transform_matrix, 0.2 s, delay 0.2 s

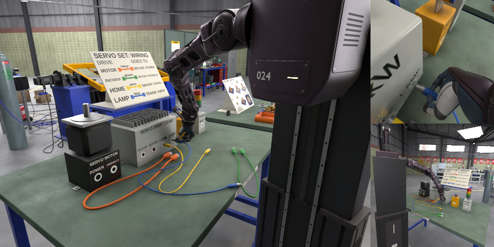R -69 -630 45, 56 -12 -82, -80 -33 -50, 5, tips 15 25 91, 16 47 93, 5 38 53, -9 36 47, -18 35 42. Base. Camera 527 257 471, -56 -78 -29, -81 58 -1
matrix: 0.208 -0.804 0.557 -0.069 -0.938 -0.326 -0.121 -0.630 0.279 -0.498 -0.821 0.045; gripper: 0.005; thumb: 0.015 0.025 0.091; index: 0.016 0.047 0.093; middle: 0.005 0.038 0.053; ring: -0.009 0.036 0.047; little: -0.018 0.035 0.042
base: 0.000 0.000 0.000

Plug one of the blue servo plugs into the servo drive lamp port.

matrix: 0.201 -0.816 0.541 -0.066 -0.952 -0.294 -0.090 -0.638 0.233 -0.497 -0.836 0.046; gripper: 0.000; thumb: 0.016 0.042 0.082; index: 0.019 0.028 0.079
